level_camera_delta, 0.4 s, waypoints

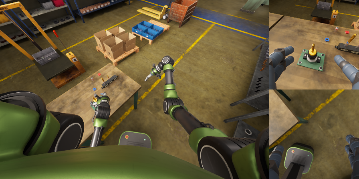R 180 707 544, -3 99 13, 97 0 25, 126, tips 0 -75 146, 12 74 147, -12 74 147. L -307 677 312, -68 59 43, 54 1 84, 85, tips 0 52 145, 12 -50 147, -12 -50 147. Camera 919, 0 86 51, 100 0 0

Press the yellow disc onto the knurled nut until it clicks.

R500500501500500500500 L499501495502501501501t500500500i500500500m500500500
